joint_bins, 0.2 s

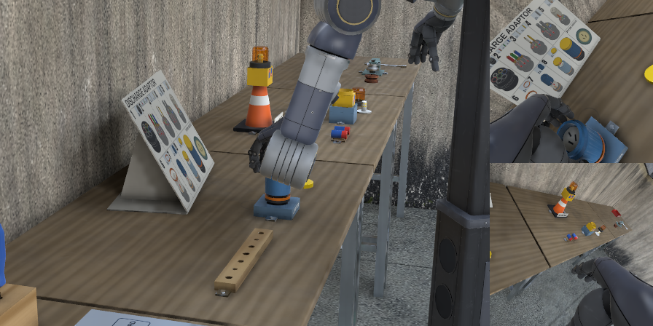R joints 43 66 -66 112 43 -98 49, 495 -163 1190, 0 0 -100, 100 0 0, 96, tips 15 -12 123, 21 106 124, 4 106 125, -13 107 122, -28 104 102. L joints 83 18 -108 109 -16 -87 67, 423 225 965, 1 -1 -100, -76 -65 -1, 67, tips 15 -6 124, 21 -88 125, 4 -88 125, -12 -88 122, -27 -90 109. Torso joints 751. Base. Camera -1305 765 1494, 93 -25 -27, -25 -97 1

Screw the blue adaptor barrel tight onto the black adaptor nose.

128 128 128 128 128 128 128 255 128 128 128 128 128 128 128 128 128 128 128 128 128 128 128 88 99 179 118 98 112 137 177 128 128 128 128 128 128 128 128 128 128 128 128 128 128 128 128 128 128 128
